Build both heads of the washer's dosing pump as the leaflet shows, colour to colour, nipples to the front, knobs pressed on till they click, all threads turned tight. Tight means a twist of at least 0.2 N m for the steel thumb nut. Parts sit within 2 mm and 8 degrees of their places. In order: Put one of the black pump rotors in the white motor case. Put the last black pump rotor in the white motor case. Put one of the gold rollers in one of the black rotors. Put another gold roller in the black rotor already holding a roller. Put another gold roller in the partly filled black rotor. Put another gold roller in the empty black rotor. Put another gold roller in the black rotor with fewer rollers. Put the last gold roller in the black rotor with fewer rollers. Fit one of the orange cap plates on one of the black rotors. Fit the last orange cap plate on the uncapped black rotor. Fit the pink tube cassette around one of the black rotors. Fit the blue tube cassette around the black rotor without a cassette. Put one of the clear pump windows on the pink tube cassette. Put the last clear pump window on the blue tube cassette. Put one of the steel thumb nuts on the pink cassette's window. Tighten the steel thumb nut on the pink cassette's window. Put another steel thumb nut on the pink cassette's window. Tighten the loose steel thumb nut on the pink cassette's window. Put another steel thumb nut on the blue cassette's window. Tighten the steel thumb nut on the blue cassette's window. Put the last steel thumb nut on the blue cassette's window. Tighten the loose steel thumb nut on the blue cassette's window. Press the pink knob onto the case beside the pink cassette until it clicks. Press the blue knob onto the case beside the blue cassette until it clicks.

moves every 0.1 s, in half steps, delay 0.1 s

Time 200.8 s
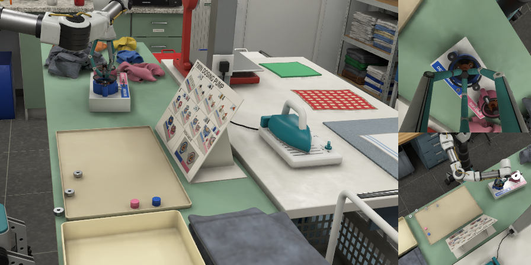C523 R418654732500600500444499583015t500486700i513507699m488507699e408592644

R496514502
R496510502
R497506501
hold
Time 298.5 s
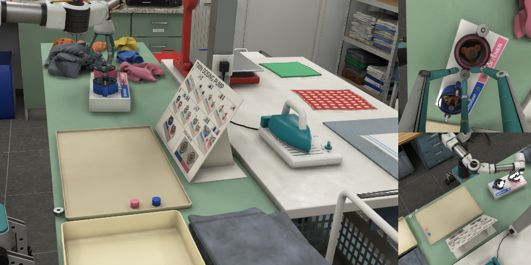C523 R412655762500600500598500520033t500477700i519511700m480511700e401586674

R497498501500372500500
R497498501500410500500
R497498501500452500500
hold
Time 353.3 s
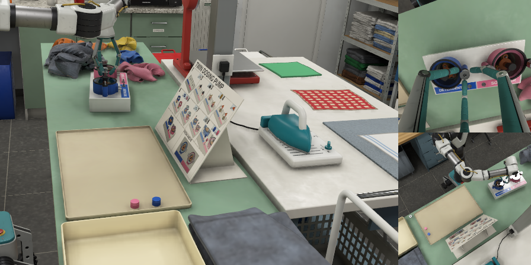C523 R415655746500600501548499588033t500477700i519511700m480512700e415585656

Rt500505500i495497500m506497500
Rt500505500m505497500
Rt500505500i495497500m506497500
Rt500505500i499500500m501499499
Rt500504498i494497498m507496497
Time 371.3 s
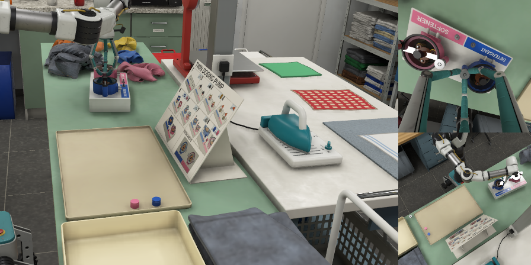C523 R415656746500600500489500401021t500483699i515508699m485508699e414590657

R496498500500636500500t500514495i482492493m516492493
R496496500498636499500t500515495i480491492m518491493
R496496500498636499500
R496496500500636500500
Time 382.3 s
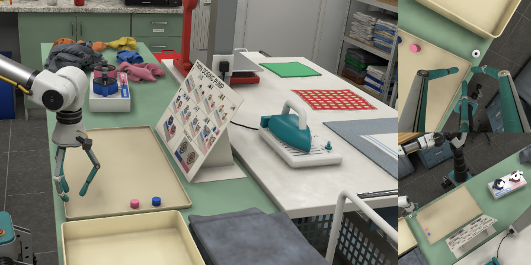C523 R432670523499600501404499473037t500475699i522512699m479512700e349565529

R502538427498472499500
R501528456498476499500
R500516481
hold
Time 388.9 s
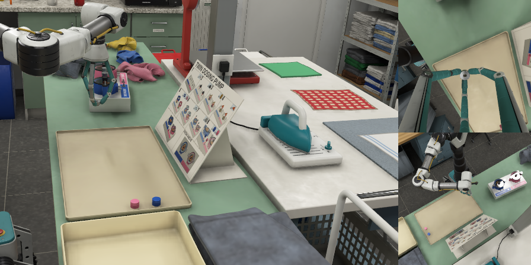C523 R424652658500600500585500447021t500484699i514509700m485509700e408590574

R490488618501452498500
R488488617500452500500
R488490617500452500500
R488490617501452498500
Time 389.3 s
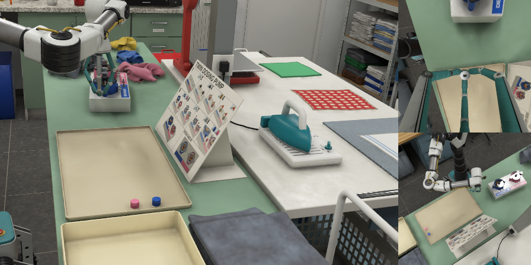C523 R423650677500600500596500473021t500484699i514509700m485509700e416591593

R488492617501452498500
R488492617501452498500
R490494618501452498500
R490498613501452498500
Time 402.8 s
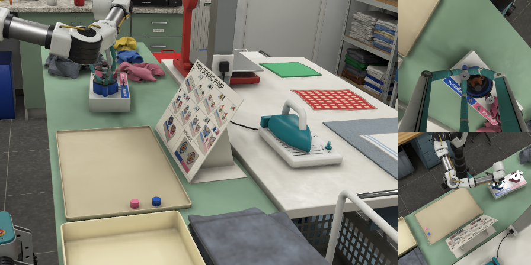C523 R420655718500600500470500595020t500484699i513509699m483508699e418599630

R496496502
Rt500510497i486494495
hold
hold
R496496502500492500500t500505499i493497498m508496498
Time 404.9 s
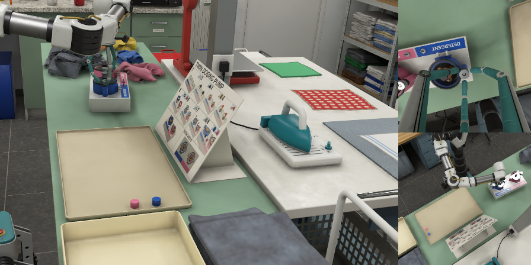C523 R420655718500600499467499406033t500478700i520512699m480512700e420590630

R497496501502364501500
R496498500502364501500
R497498501500364500500
R497498501500364500500
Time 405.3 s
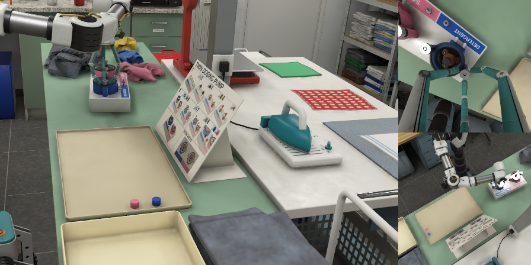C523 R420655718500600500545500411033t500478700i520512699m480512700e420588630

R497498501500366500500
R497498501500366500500
R497498501500366500500
R497496501500364500500
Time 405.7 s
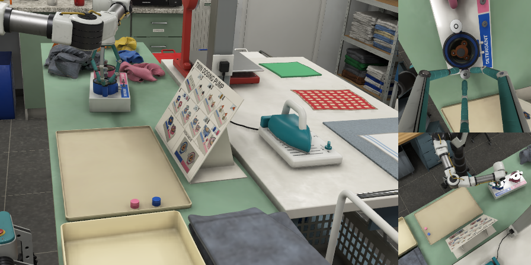C523 R420655718500600500595500469033t500478700i520512699m480512700e421587630

R497498501500364500500
R497498501500364500500
R497498501500364500500
R497496501500364500500
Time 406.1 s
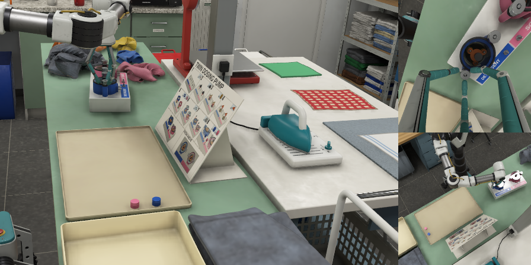C523 R420655718500600500589500546033t500478700i520512699m480512700e421585629

R497496501500372500500
R497498501500410500500
R497498501500452500500
hold
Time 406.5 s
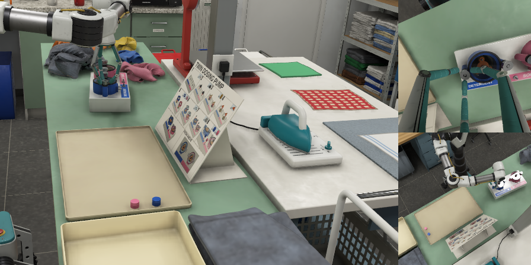C523 R420655718500600500548499587033t500478700i520512699m480512700e421584629

R497498501
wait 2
Rt500506500i496497500m505497500
hold
Rt500506500i496497500m505497500
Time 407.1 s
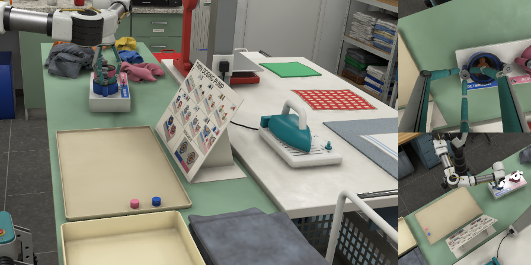C523 R420655718500600500547500588025t500482700i517510699m483510700e421584629

Rt500506500i496498500m501500500
Rt500503499i498499499m503498499
Rt500506497i492496497m509495496
Rt500508496i490494496m513493495
Rt500508497m511494496
R496498502500524500500
R496498502500566500500t500507498
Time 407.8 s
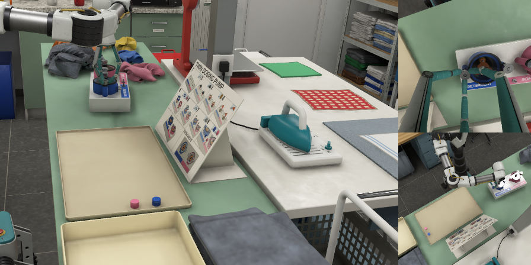C523 R420655718500600500548500588021t500485699i515509699m484509699e421584629

R496498502500606500500
R496498502500628500500
R497496501500634500500
R497496501500636500500
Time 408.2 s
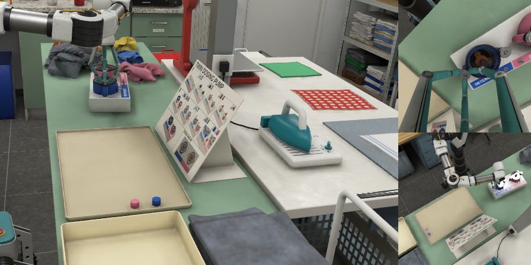C523 R420655718500600500588500547021t500485699i516508699m485510699e421586629

R497498501500638500500t500508498i488495496m511492497
R497498501500638500500t500507498i489496496m509493497
R497498501498638499500
R497498501498638499500m508494497
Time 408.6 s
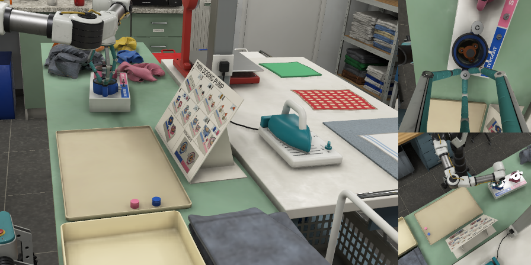C523 R420655718500600500595500469021t500484699i516508699m486509699e421587629

R498498499500638500500t500508498i487496497
R498498499500638500500t500509497i486495496m510493496
R497498498500636500500t500511497i484495495m511492496
R497498498498636499500m512492495
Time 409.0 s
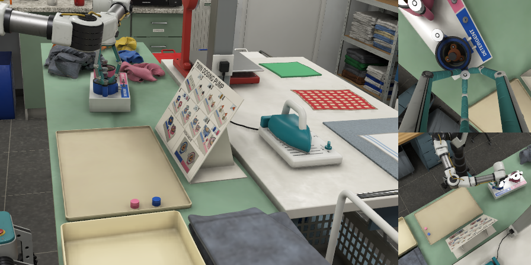C523 R420655718500600500544500410021t500484699i516508699m486508699e420589630

R497498498498636499500i484495495
R497498498500638500500
R497498498500638500500t500512496m512493496
R495498497500638500500
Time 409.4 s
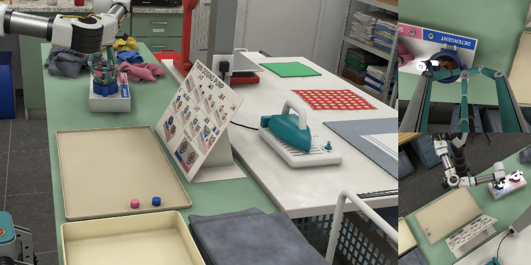C523 R420655718500600500466500406020t500484699i515508699m485508699e420591629

R495498497500636500500
R494498499499636502500
R494498499499638502500
R494498499499638502500
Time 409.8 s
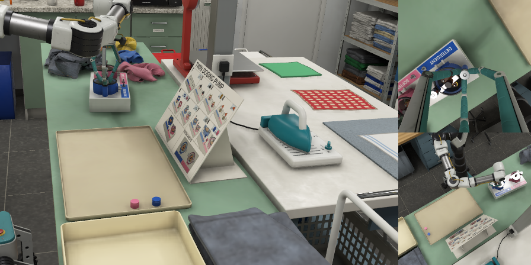C523 R420655718500600501409500459020t500484699i514508699m484507699e420593629

R494498499498638499500
R493498500498636499500i487494495m514494495
R493498500500636500500
R493498500499636502500
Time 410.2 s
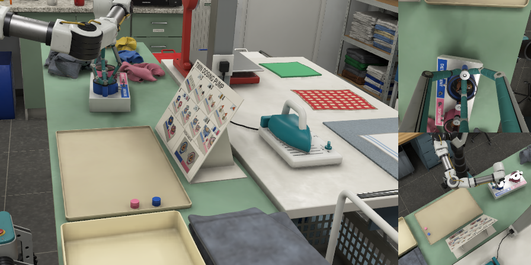C523 R420655718500600500407500538020t500484699i514509699m484508700e419595630

R493498500500638500500
R495498501499638502500
R495498501500614500500
R495498501500570500500i487492495m516493495
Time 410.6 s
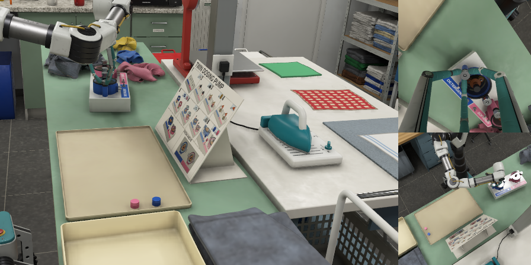C523 R420655718500600500463500593020t500485699i514509699m484508700e418598630

hold
Rt500507498i491494497m511495497
Rt500508498i489494496m512494496
Rt500510497i488493495m513493495
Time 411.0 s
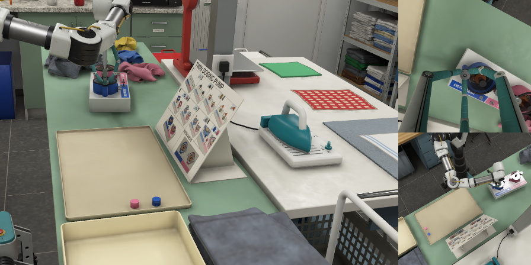C523 R420655718500600500483500599021t500485699i515508699m484509700e418599630

Rt500508498i490495497m511495497
R495496501500492500500t500503499i497498499m504498499
R495496501500478500500t500499500i501500500m499500500
R495498501500442500500t500499500i501501500m499501500
R496498502500404500500t500498500i502501500m499501500
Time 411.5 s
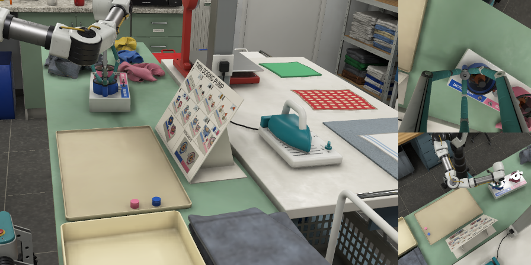C523 R420655718500600500472500596024t500483699i516509699m482509700e418598630

R496498502500378500500t500498500i502501500m499502500
R499498502500368500500t500496500i503502500m498502500
R497498501500366500500i502501500
R497498501500364500500
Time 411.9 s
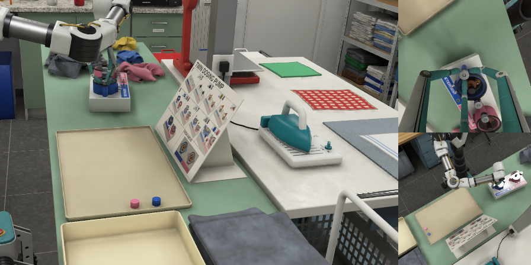C523 R420655718499600500415499552031t500479699i519511699m480511700e419595630

R497496501500364500500t500499500
R497496501500366500500
R497498501500366500500t500499500m501500499
R497498501500366500500i501501500
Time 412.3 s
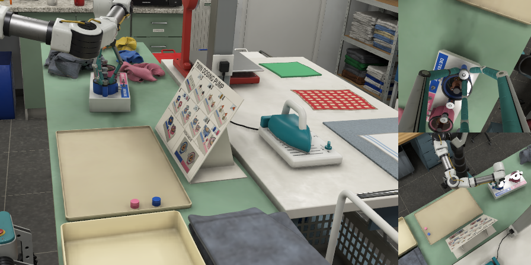C523 R420655718499600500403499476032t500478699i519511699m480512700e420593630

R497498501501364498500
R496498502501366498500
R496498502500366500500
R497498501500366500500
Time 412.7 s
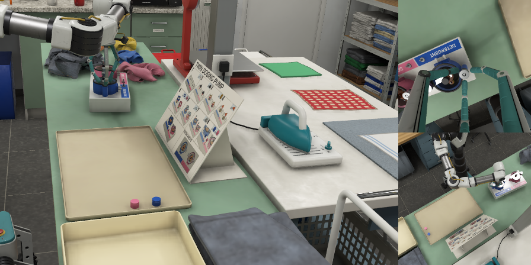C523 R420655718500600500448500414033t500477699i520512699m481512699e420591630

R497498501500364500500
R497498501500364500500
R497498501500364500500
R497498501500366500500
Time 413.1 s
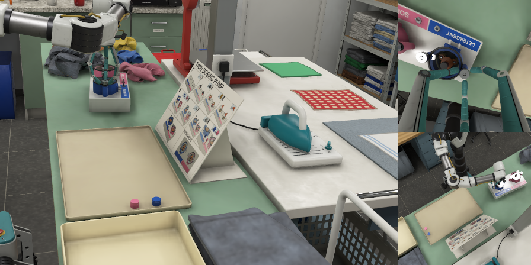C523 R420655718500600499525499403033t500477699i520512699m481512699e420589630

R497498501500366500500
R497498501500366500500
R497498501500366500500
R497496501500366500500
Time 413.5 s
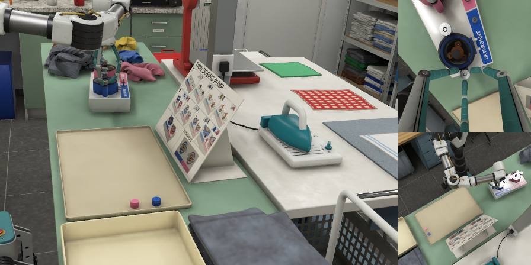C523 R420655718500600500586499449033t500477699i520512699m481512699e421587630

R497496501500366500500
R497498501500364500500
R497498501500364500500
R497498501500364500500
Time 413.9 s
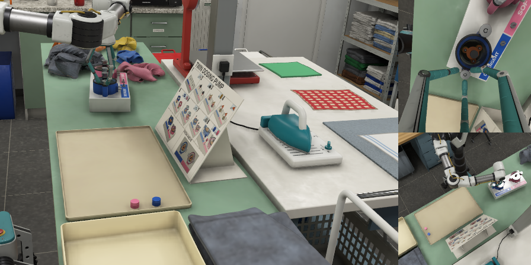C523 R420655718501600500597499526033t500477699i520512699m481512699e421585629

R497496501500366500500
R497498501500374500500
R497498501500410500500
R497498501500452500500
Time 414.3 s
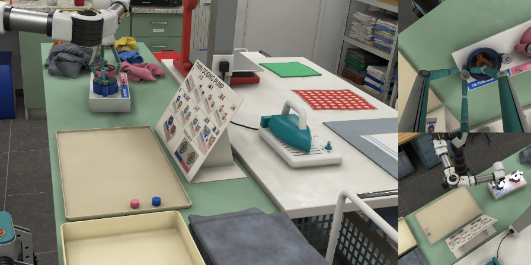C523 R420655718500600501555499583033t500477699i520512699m481512699e421584629

R497498501
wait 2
Rt500503500i498499500m502499500
Rt500505500i496498500m504498500
Rt500505500i496498500
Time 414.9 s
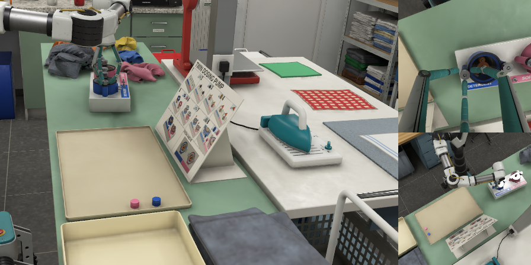C523 R420655718500600501549499587030t500479699i519511699m482511699e421584629

Rt500505500i496498500m504498500
Rt500505500i496498500m499500500
Rt500501500i500499500m501499500
Rt500504498i495496498m507496498
Rt500507497i490494496m512493496
R497498501500506500500t500506498i492495497m509495497
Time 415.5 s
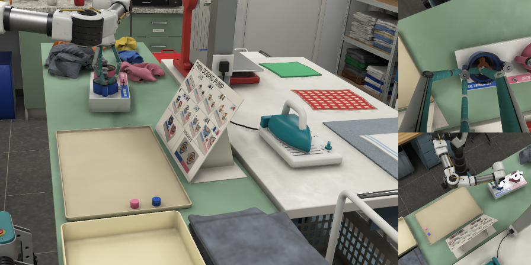C523 R420655718500600501549499587022t500484699i515509699m484509699e421584629

R497498501500544500500t500507498i491495497m510495497
R497498501500586500500
R496498502500620500500i490495497
R496498502500632500500m508494497
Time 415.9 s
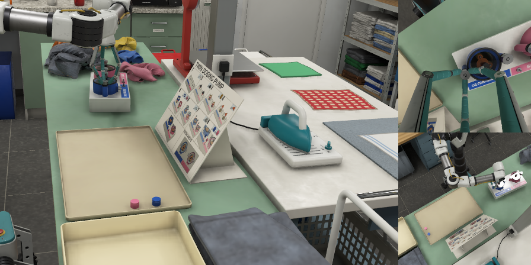C523 R420655718500600500579500562021t500485699i516508699m485510699e421585629

R497498501500636500500
R497498501500636500500
R497498501500636500500
R497498501500636500500i489497496
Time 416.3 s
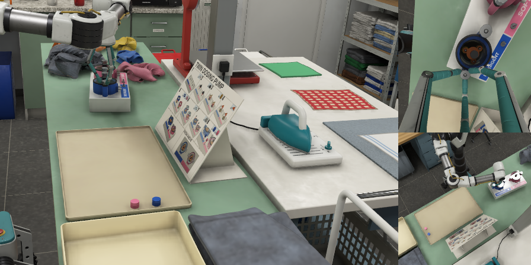C523 R420655718500600500599500487021t500484699i516508699m485510699e421586629

R497498501500638500500
R498498499500638500500
R498498499500638500500t500508498i487496496m508493497
R498498499498636499500t500509497i485495496m510492496
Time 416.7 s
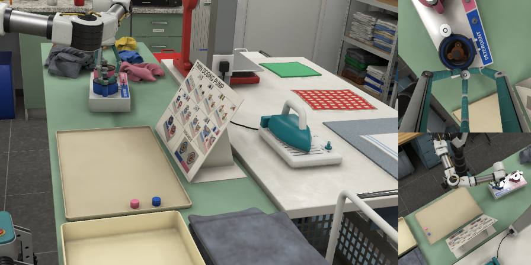C523 R420655718500600500560500420021t500484699i516508699m485509699e420588629

R498498499498636499500t500511497i484495495m511492496
R497498498500636500500t500511496
R497498498500636500500
R497498498500636500500
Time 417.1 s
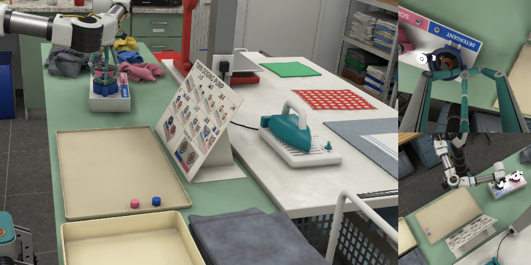C523 R420655718500600500484500401021t500484699i515508699m485508699e420590629

R497498498499636502500
R496498500500638500500
R494498499500638500500
R494498499498636499500
